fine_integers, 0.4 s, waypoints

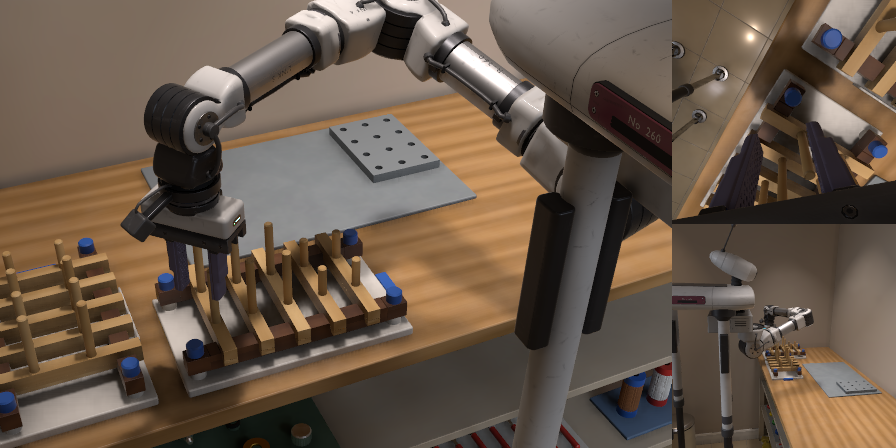R 402 460 164, 0 0 -100, 70 71 0, 39. Base. Camera -469 652 855, 76 -32 -57, -39 -92 0
40201,46037,16401,11938,29034,67,3910,0,0,0

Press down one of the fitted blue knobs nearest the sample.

39310,44020,22204,11979,29026,-12,10070,0,6,0
